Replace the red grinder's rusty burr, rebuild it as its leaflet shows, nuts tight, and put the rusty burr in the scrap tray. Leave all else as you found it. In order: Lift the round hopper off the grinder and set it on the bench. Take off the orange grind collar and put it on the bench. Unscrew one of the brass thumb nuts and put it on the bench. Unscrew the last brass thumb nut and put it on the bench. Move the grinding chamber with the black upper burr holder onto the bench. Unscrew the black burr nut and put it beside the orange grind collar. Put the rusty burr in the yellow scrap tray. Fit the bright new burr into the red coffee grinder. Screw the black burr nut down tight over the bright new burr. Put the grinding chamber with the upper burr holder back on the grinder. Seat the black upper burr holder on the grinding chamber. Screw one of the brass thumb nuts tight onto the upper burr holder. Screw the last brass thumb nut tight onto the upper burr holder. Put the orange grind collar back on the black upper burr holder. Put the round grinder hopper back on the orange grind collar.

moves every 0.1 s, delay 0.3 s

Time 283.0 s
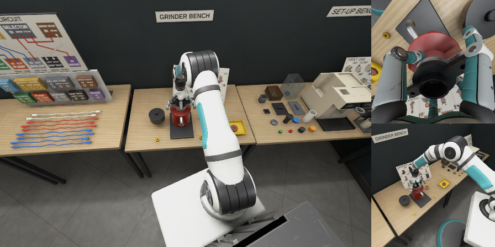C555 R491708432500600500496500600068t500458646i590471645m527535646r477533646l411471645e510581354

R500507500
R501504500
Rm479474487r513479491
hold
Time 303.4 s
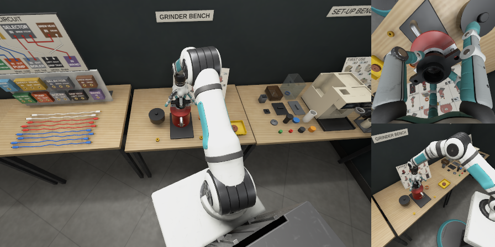C555 R491700432500600500494500600069t500458646i596469643m525535646r476534646l400467640e510577351

R500500498
R500502499
R501503499
R501504499
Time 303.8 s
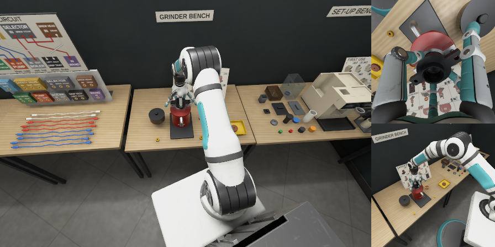C555 R491700431500600500494500600069t500458646i596469643m525535646r476534646l400467640e510577351

R501503499
R501502500
hold
hold
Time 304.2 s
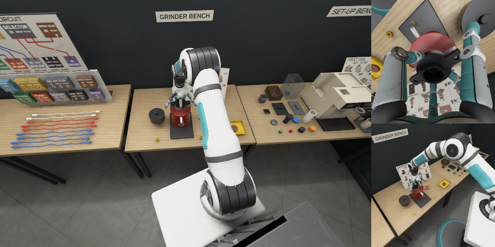C555 R491702431500600500494500600069t500458646i596469643m525535646r476534646l400467640e510578351

hold
hold
Ri504498497m492485495r508487495
hold
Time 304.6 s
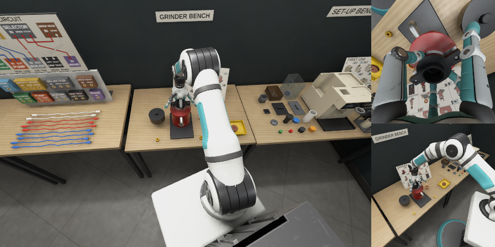C555 R491703431500600500494500600069t500458646i596469643m525535646r476534646l400467640e510578352

hold
hold
R500499498
hold
